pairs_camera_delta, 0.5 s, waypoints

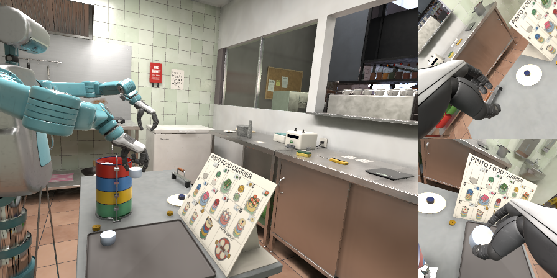R -264 106 886, -6 92 39, 100 6 1, 27, tips 15 17 124, 15 74 125, 7 44 63. L -310 -55 1226, -6 99 16, -98 -3 -17, 34, tips 15 -22 124, 21 -71 125, 4 -71 125. Base. Camera 1279, 6 -99 -16

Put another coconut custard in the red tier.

R: position x=-103 y=-116 z=+136 rotation rx=-1.2 ry=+17.7 rz=+2.7 grip=-15 thumb thumb_x=+1 thumb_y=+11 thumb_z=-2 index index_x=+1 index_y=-11 index_z=-2 middle middle_x=+0 middle_y=+0 middle_z=+0 | L: position x=+0 y=+0 z=+0 grip=+1 thumb thumb_x=+0 thumb_y=+0 thumb_z=+0 index index_x=+0 index_y=+0 index_z=+0 middle middle_x=+0 middle_y=+0 middle_z=+0 | base forward=+0 left=+0 turn_left=+0.0
